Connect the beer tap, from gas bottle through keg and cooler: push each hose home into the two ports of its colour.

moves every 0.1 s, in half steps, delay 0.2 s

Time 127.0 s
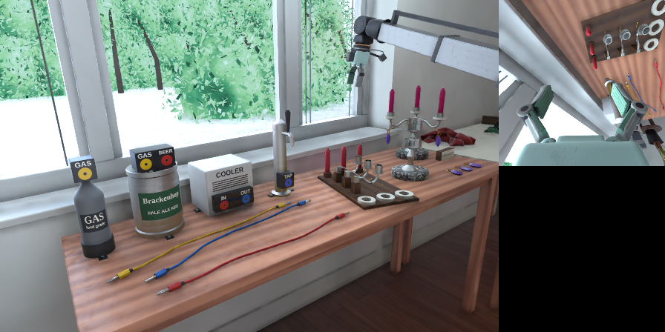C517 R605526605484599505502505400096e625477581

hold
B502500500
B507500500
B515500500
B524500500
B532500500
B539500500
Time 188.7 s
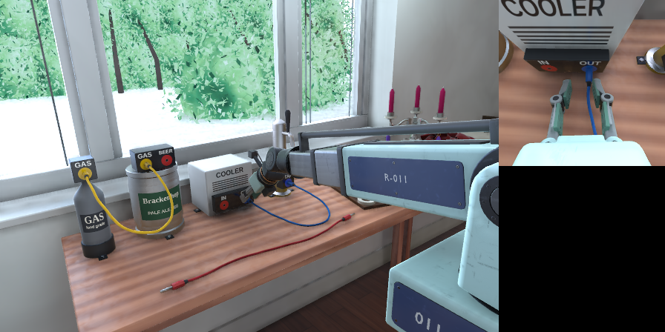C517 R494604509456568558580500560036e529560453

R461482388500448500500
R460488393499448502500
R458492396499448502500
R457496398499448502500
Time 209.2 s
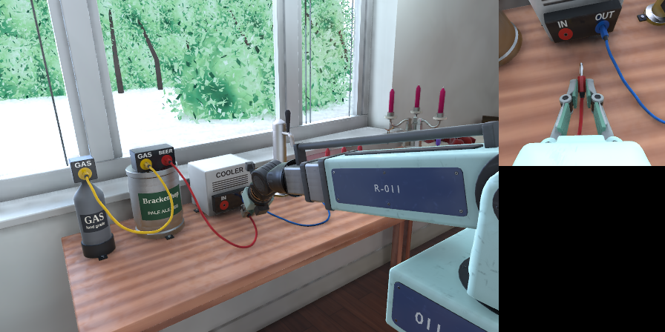C517 R492607485470569566591501541013e522561426

R470518530500484500500
R480510523
R487504518
R492502514
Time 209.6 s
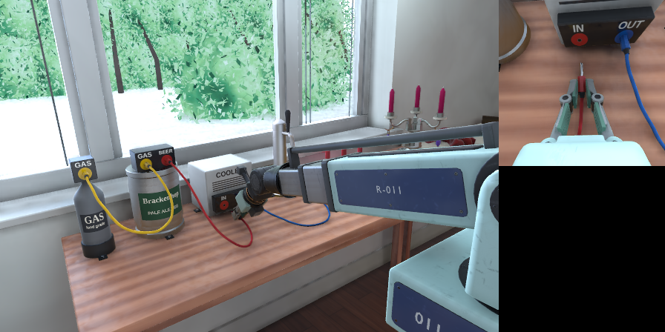C517 R485612491462569561585501552013e520566435

R496500509
hold
hold
hold
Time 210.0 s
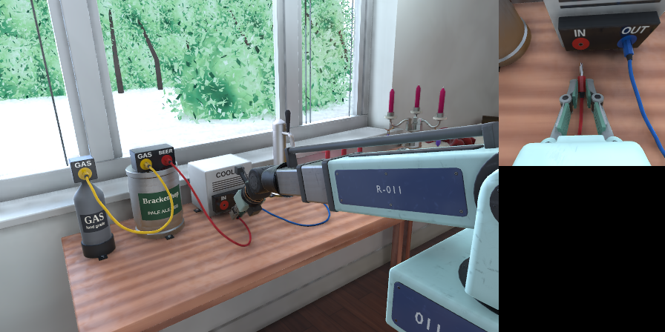C517 R484612493461569561585501553013e519566438

R494494508
R491490516
R484486525501498498500
R482486531
R480488533
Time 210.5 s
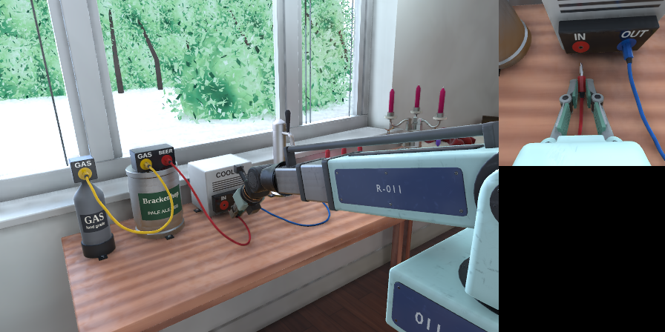C517 R483611495461569561585501553013e518566439

R480492530
R482496527500498500500
R484498525
R482500527502500501500
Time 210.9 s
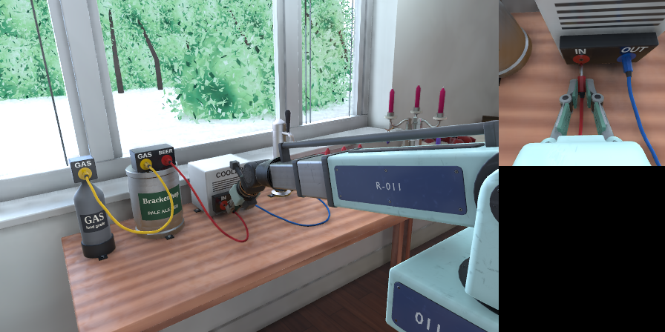C517 R480609500461569561584500554013e515565444

R480500530502502501500
R479502532
R478502536503502502500
R474502541
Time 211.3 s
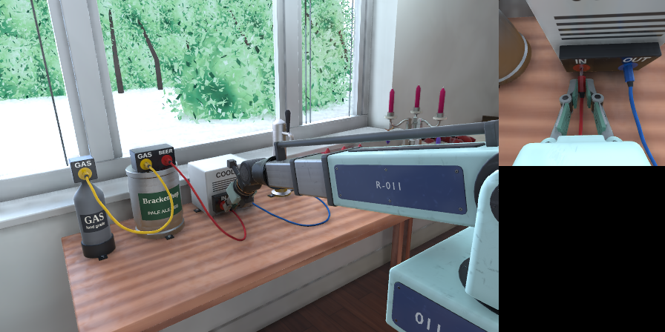C517 R478609503461569561584500554013e513565447

R472504544
R470504547508500503500
R473504542
hold
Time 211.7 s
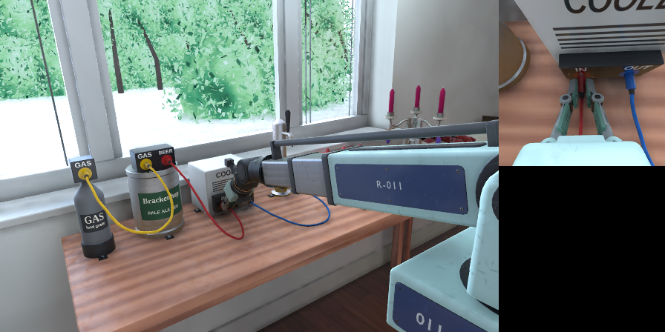C517 R476609506461569561584500554013e510565451

hold
hold
hold
hold
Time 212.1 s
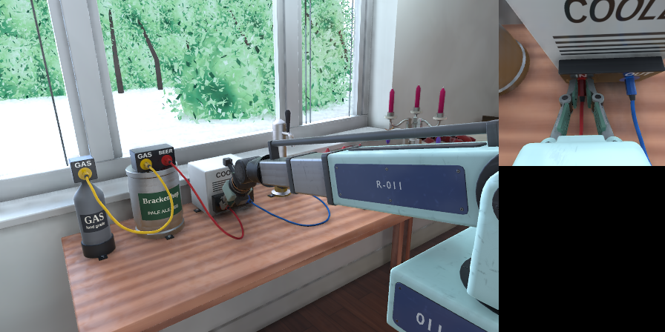C517 R475609508462569561584499553013e509565452

R487504520
R492502514503500502500
R495502506502500501500
R499500502500500500510
R500500500500500500509
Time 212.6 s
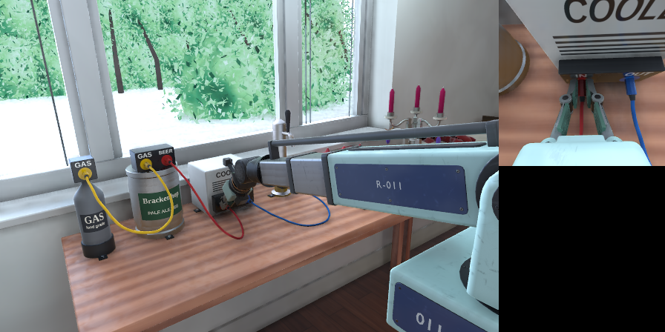C517 R475609508462569561584499553013e509565452

hold
hold
R501500498
R510504483
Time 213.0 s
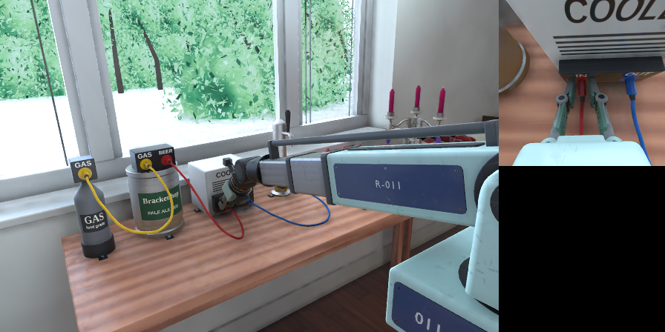C517 R475609508462569561585499553022e509565452

R522510464
R533514450
R535514446
R526512459
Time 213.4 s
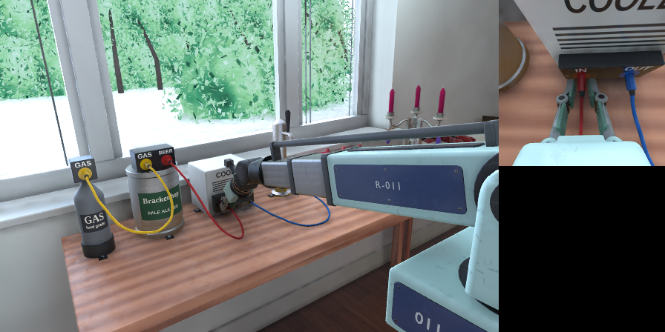C517 R477610505462569561584499553022e510565450

hold
R506502489
R502500497498500499487
R501500498
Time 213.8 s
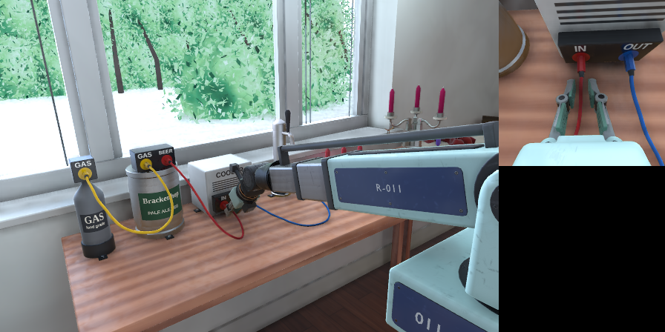C517 R480612499461569562584499553022e515567443

hold
hold
hold
hold
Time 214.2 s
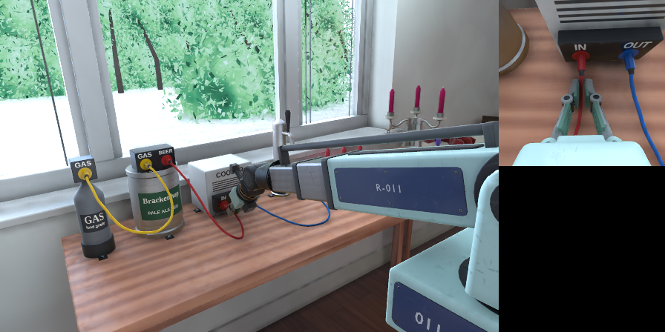C517 R481612499462569561584499553008e515566443

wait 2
R497500508
R491502516502500501500
R485502524
R480504530503500502500
R478504533
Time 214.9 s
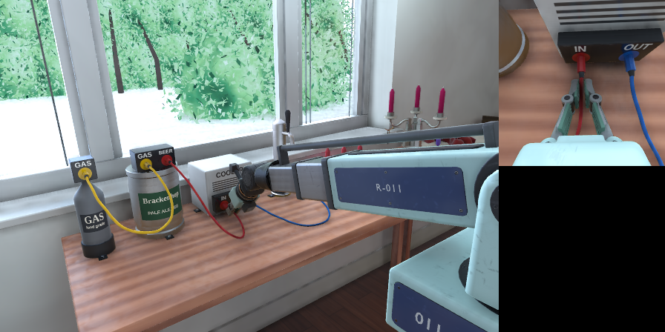C517 R480612500462569561584499554008e514566444

R478504536
R478504536502500501497
R476506539503500502500
R474506541
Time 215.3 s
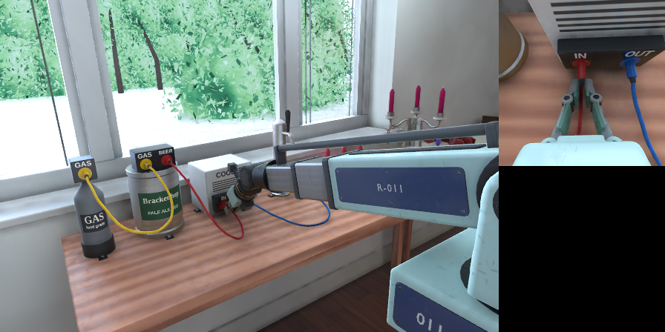C517 R479612502462569561584499553009e513567447

hold
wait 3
R482504527503500502497
R491502516
R496500505502500501500
